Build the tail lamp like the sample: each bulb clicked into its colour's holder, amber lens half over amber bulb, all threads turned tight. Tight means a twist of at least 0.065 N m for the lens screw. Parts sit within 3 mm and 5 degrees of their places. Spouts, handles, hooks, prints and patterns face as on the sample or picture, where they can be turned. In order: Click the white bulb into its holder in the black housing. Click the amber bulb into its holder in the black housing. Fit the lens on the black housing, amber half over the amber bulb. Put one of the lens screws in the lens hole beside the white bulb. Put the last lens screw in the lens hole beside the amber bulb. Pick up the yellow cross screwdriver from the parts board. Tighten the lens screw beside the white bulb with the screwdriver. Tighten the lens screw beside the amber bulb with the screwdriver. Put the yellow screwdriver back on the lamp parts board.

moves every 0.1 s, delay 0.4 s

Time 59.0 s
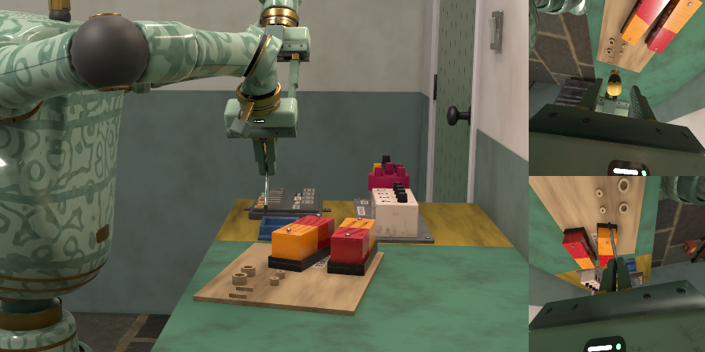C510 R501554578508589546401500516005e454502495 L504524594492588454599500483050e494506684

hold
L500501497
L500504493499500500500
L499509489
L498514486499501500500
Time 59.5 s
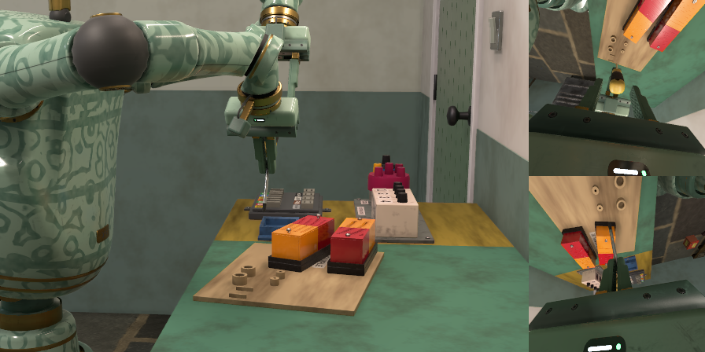C510 R501554579508589546401500516005e454502495 L504524594492588454599500483050e494506684

L498519486
L498522487
L497523488
L497520489
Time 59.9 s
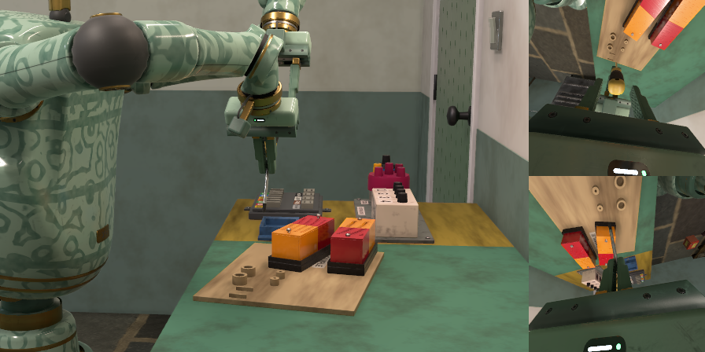C510 R501554578508589546401500516005e454502495 L503528590492588453598500482050e495509681

L498515492
L498510495
L499504498
hold
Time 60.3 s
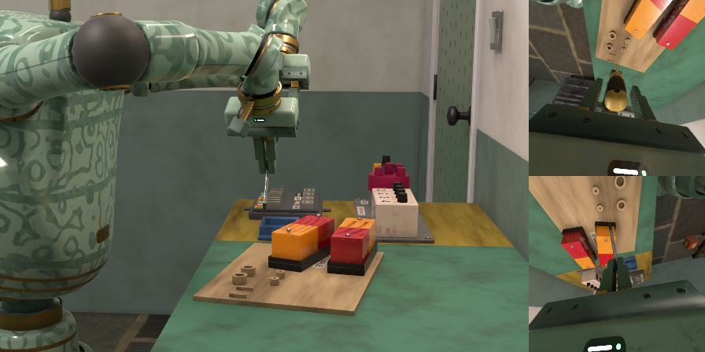C510 R501554578508589546401500516005e454502495 L503538584492588453598500482050e496516677

hold
L499499500500500500460
L499499500500500500460
L499499501500500500460
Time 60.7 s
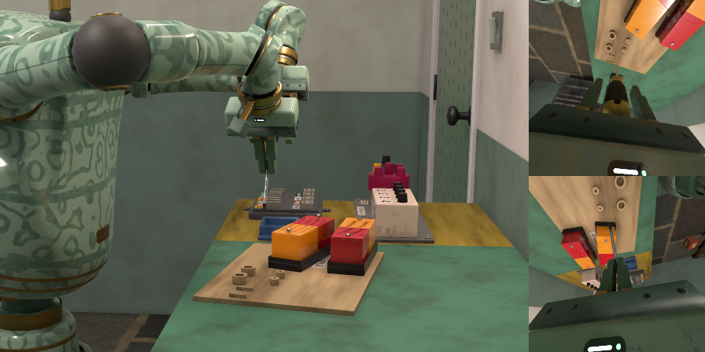C510 R501554578508589546401500516005e454502495 L503540583492588453598500482050e496517676

L500500501500500500490
L500500500500500499490
L500499500500500499490
R499499500
hold
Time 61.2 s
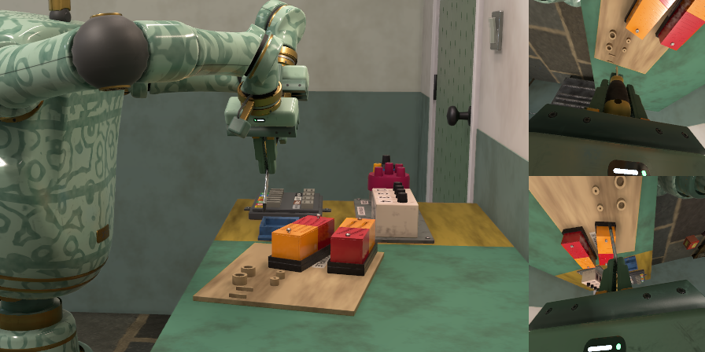C510 R502554578508589546401500516005e454502495 L502540583492588453598500482030e496517676

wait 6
L500499501
hold
hold
R499500500500500500520
hold
hold
hold
hold
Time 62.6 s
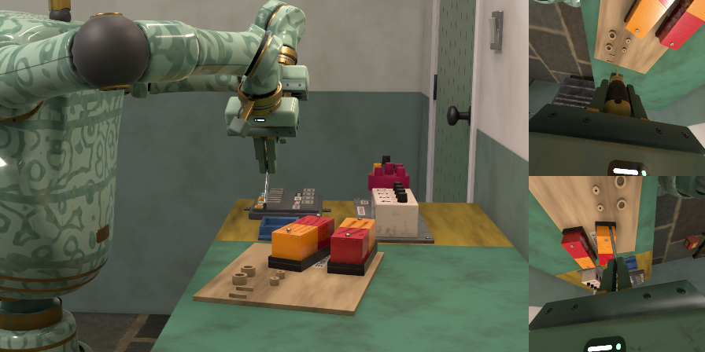C510 R502554579508589546401500517007e454502495 L502540583492588453598500482030e496517676

hold
R499495498 L499497502501496502500e500499499
R499490495 L500494504502492504500
R498485494500502500500 L502492508504485507500
R499485496499505500500 L506492512507478510500
R501492504498511498500 L510493516508473511500
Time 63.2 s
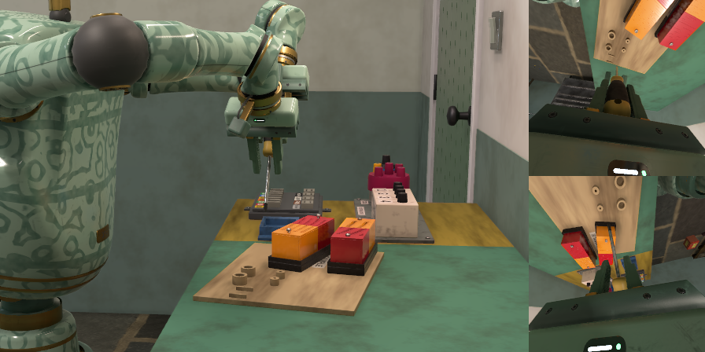C510 R501554578508589546401500516025e453502495 L503540583492588453599500483030e496517676

R504502514497517497500 L512496520509469512500
R507513524497522496500 L514499522509468512500
R509521531498526495476 L516501523509467511500
R509524533499527493500 L517502524509466510500
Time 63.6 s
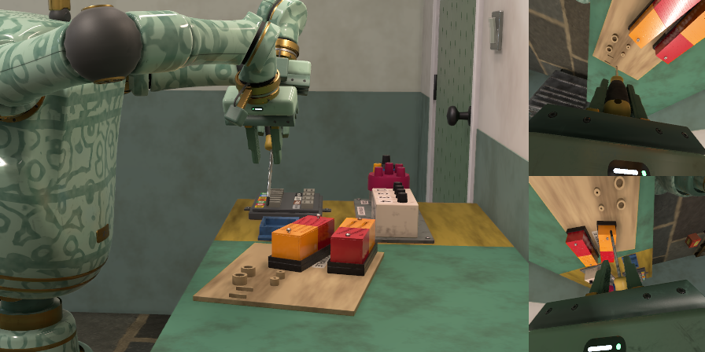C510 R502548576511589544403501523025e452498494 L505537587493591458599513510030e495509679

R508523533501527492500 L516501523508466509500
R508523533503527491500 L516501522508466508500
R509524531504527491500 L517502522508466507500
R509524525505526490500 L516502522508466506500
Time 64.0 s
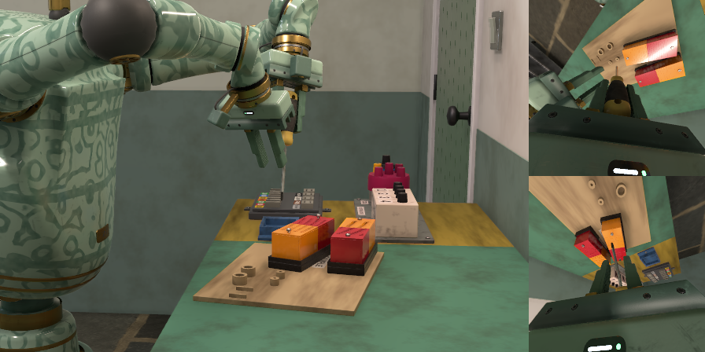C510 R505555587531589533416509554003e459492506 L511538596494595468578524558030e493501683

R510523520507525488500 L516502522508465505500
R511522512509524487500 L513502519508465504500
R511522505510523486500 L511504516508465504500
R511520500510521486500 L508507511508465503500
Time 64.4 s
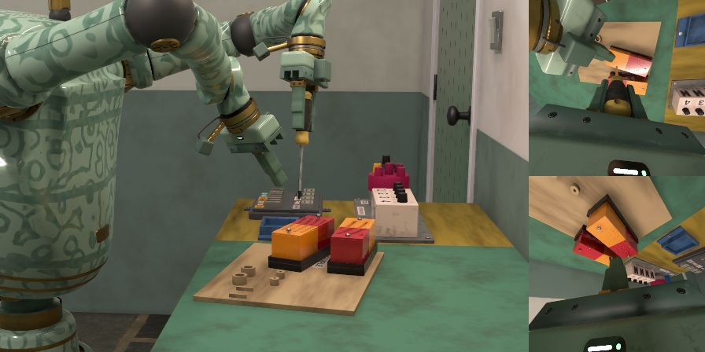C510 R510567602556581517451516586000e469492527 L520539608497598479528521594030e491494685

R509517498509517488500 L504509507507466501500
R506512498507512491500 L501509504506469500500
R503507499505508494500 L500509502505473500500
R502503500 L500506502504480500500
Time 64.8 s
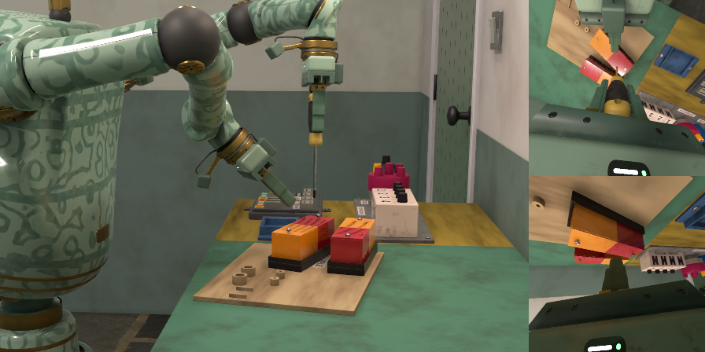C510 R515576605575566505485509599000e475504540 L525542615498599490475510596030e490488684

R500501500 L500503501503488500500
L499501500501495500500
hold
hold
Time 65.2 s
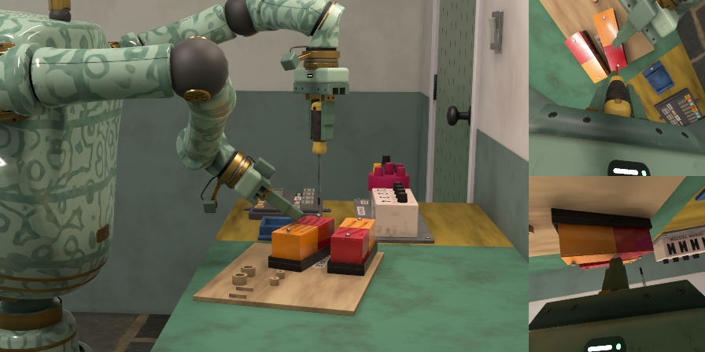C510 R517580605581558500499501600000e476510543 L526546616500600498438502579030e489485681

L499499500500500500500
hold
hold
hold
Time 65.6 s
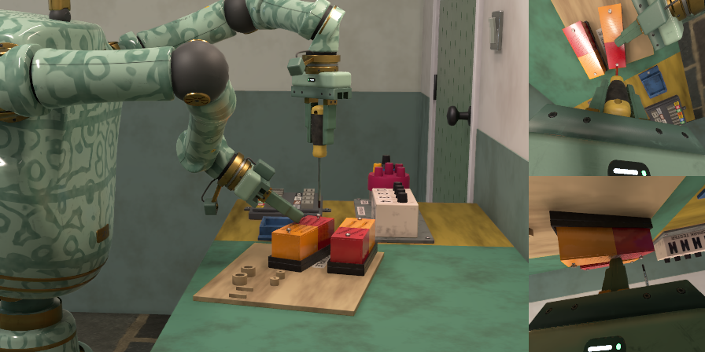C510 R517580605581558500498502600000e476510543 L526546616500600498435501576030e489484680

R500501499 L500500500500496500500
R500502499 L499502500500492500500
R500503499 L499503500500488500500
R500504498e500508497 L499503500500485500500
R500505498e500512495 L499503500500486500500
R500506498e500512495 L499504500500488500500
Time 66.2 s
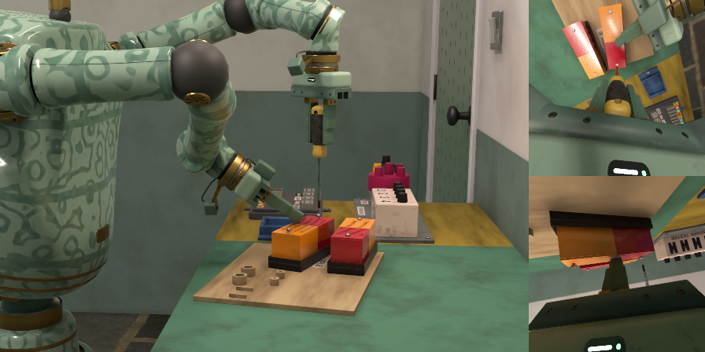C510 R517581605581558500498501600000e476511543 L526547616500600499430501572030e489484680

Re500509497 L500505500500492500500
L500505500
L500504500500499500500
L500503500
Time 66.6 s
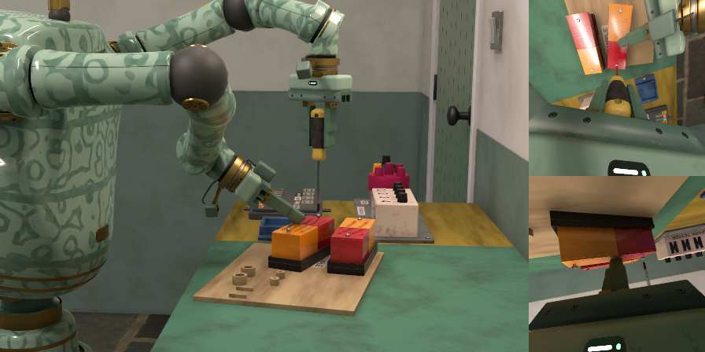C510 R517581604582557501498501600000e476514541 L525548616500600499417501556030e488483679

hold
hold
R500507500 L500503500500524501500
R500508500 L500503500500547500500
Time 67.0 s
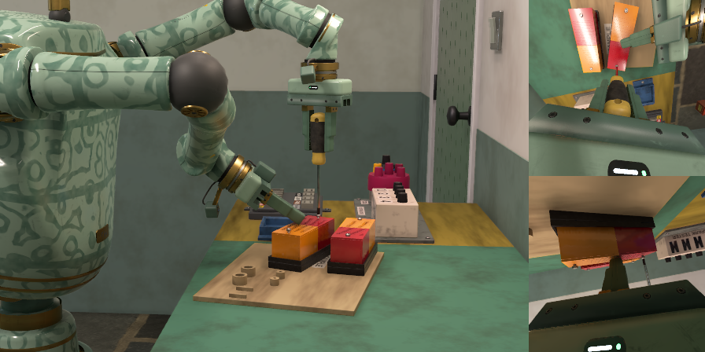C510 R517581604582557501498501600000e476515540 L525550616501600498415502553030e488483679

L501503500500555501500
R499508499 L501503500500556501500
L500503500500556501500
L500503500500556501500
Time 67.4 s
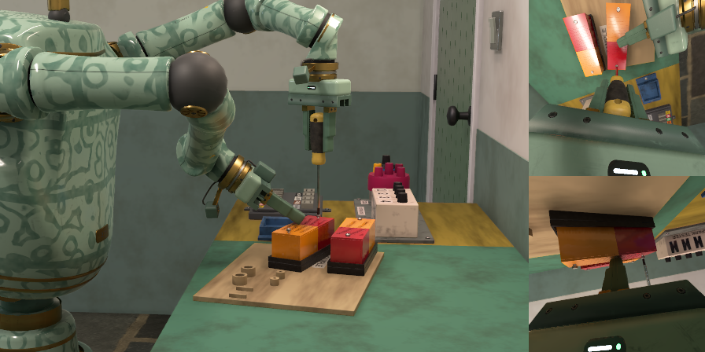C510 R517581604583556501498501600000e476515540 L525550616502600499447502584030e490486680

L500503500501556501500
L500503500501556501500
L500502500500555501500
L500502500500555501500
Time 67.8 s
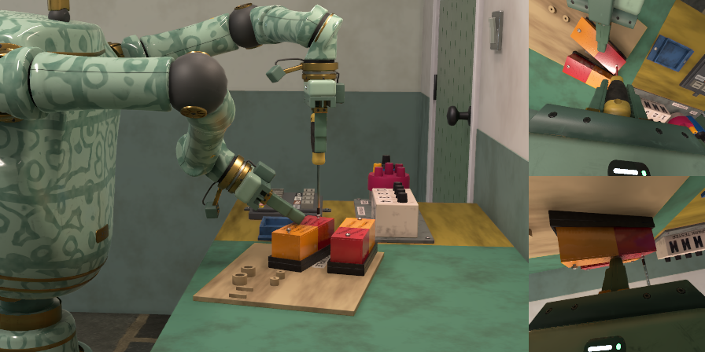C510 R517581604583556501498501600000e476515540 L525550616501600499517501599030e492494682

L500502500501556501500
L500502499501556501500
L500502500501556501500
L500502500500556501500e502522498
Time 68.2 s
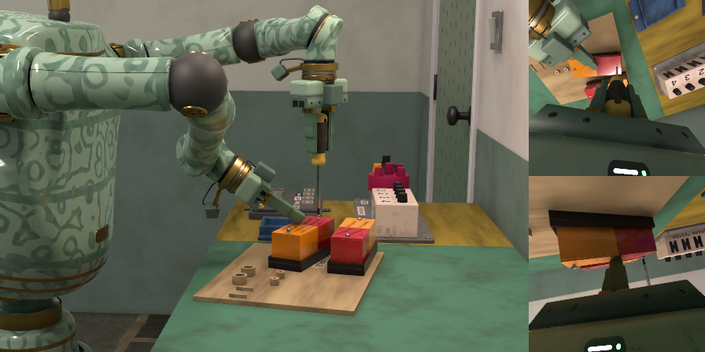C510 R517581604583556501498501600000e476515540 L525550616501600498585500553030e494502682

L500502500500556501500
L500502500500555500500
L500502500500555500500
L501501500500556500500
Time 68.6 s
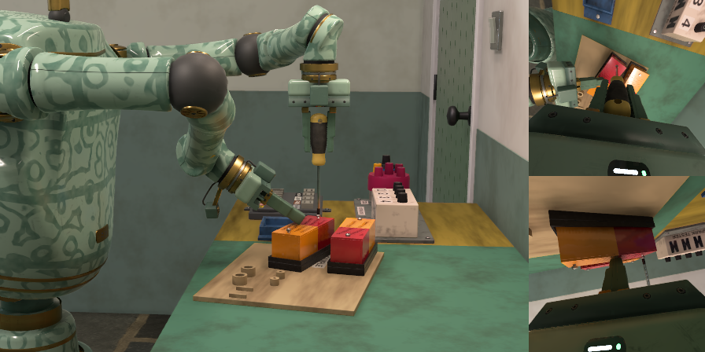C510 R517581604583556501498501600000e476515540 L525550616501600499592499462030e495510681

L501501500500556501500e500511497
L501501500500556500500e500505499
L501501500500555500500e500501501
L501501500500555500500e500500501
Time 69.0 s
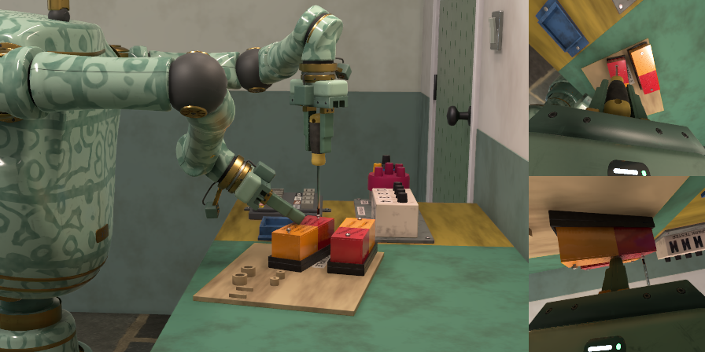C510 R517581604583556501498501600000e476515540 L525550616500600499533499406030e495517679

L501501500500555500500e500502501
L501501500500555500500e500503500
L501501500500555500500e500502500
L501501500500551500500e500500501
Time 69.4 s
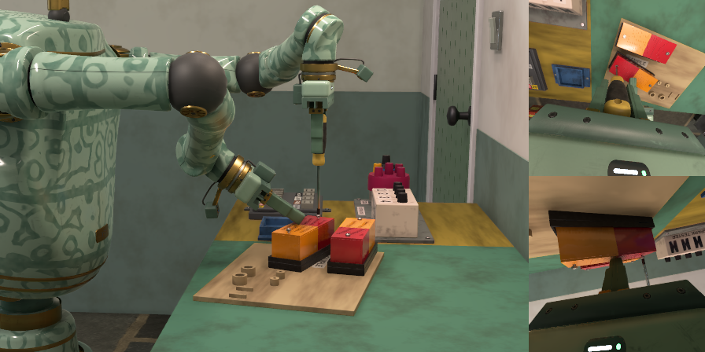C510 R517581604583556501498501600000e476515540 L525550616500600499461499408030e495518679

L501501500500532500500
hold
hold
L501501500500500500500
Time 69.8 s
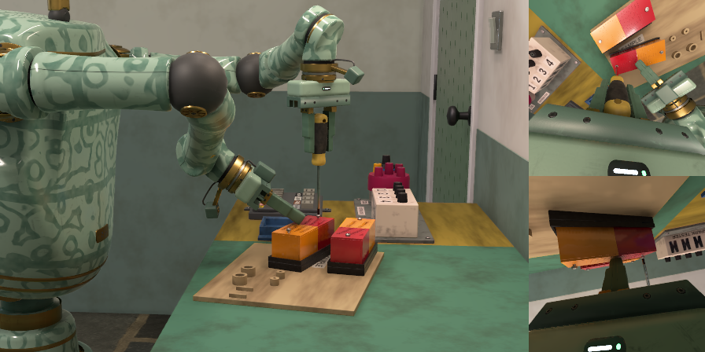C510 R517581604583556501498501600000e476515540 L525550616500600499406500465030e495518679

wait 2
L501498500
L501496500500496500500
L501496500500475500500
L500498500499453500500
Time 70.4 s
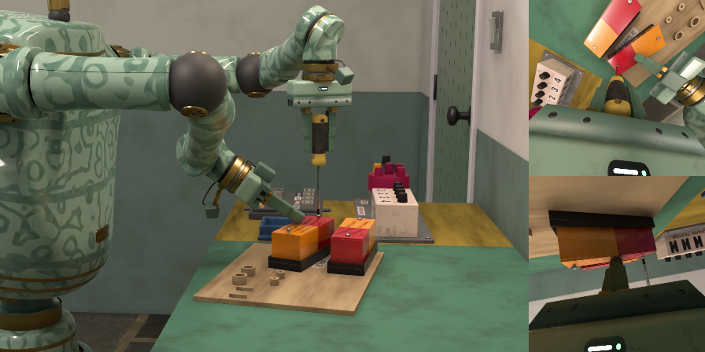C510 R517581604583556501498501600000e476515540 L525550616500600499403500475030e495518679

L500499500499443499500
L500500500500441500500
L500500500500442500500
L500500500499442500500
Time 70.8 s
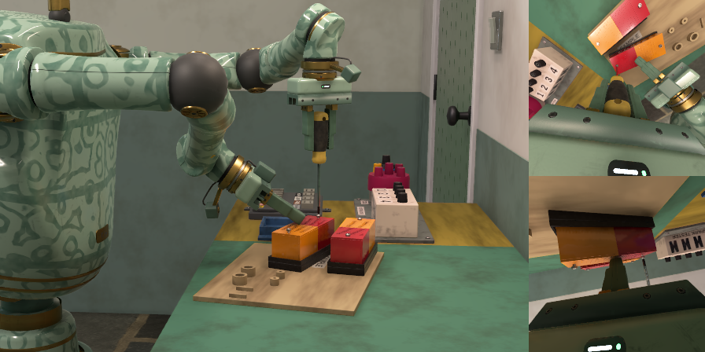C510 R517581604583556501498501600000e476515540 L525549616500600499426499433030e495514680

L500499500499442500500
L501499500500441500500
L501500499500442500500
L500500499499442500500
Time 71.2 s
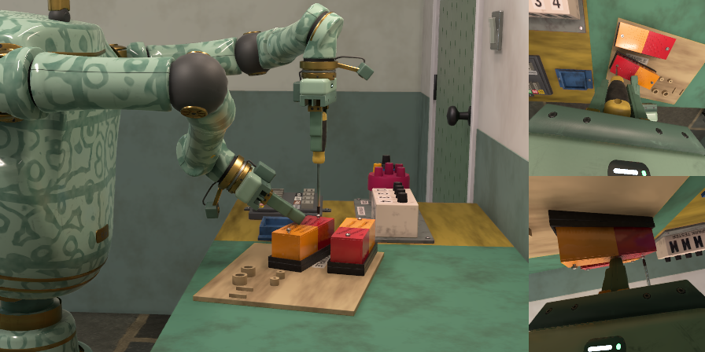C510 R517581604583556501498501600000e476515540 L525549616501600499506499400030e494505682

L500500500499441500500
L501499500500441501500
L501499500500442501500
L501500500500442500500
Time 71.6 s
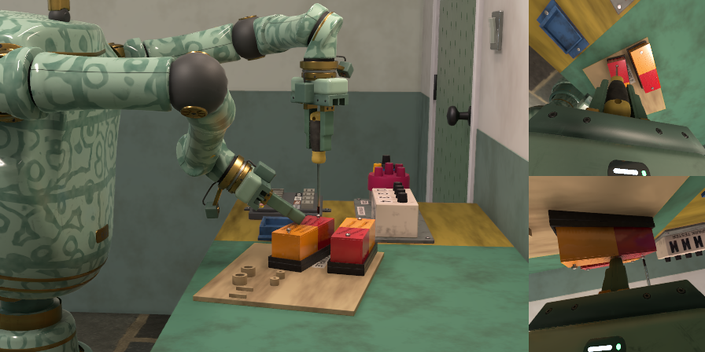C510 R517581604583556501498501600000e476515540 L525549616501600498582498442030e493497682

L501500500500441500500e493479494
L501499500500442500500
L501499501500442500500
L500500501499442500500e497492498
